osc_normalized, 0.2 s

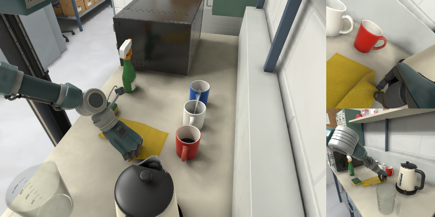R 573 -319 37, 2 4 -100, 97 -26 1, 0, tips 16 36 124, 17 51 125, 7 44 64, -10 41 57, -21 41 52. Camera 778 -685 621, -20 70 -69, 96 26 -1

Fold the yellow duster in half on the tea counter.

[0.005, 0.083, 0.153, -0.278, 0.069, -0.004, 1.00, 0.000, 0.000, 0.000, 0.000, 0.000, 0.000, 0.000, 0.006, -0.003, -0.006, 0.005, -0.003, 0.001, 0.005, -0.008]
